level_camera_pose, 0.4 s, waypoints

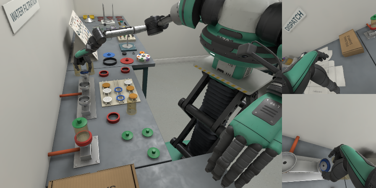R -307 488 871, -2 100 0, -99 -2 16, 34, tips 15 13 124, 15 80 125, 7 44 74, -10 40 66, -21 39 59. L 190 298 207, 0 100 -1, 82 1 57, 96, tips 15 12 123, 21 -106 124, 4 -106 125, -13 -107 122, -28 -104 102. Camera 585, 2 60 80, 100 -3 0
R423622468498600500401498516034t500500500i500500500m500500500r500500500l500500500 L548575302500600499582501557096t500500500i500500500m500500500r500500500l500500500

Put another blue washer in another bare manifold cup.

R435618463498600500400498495036t500498500i500502500
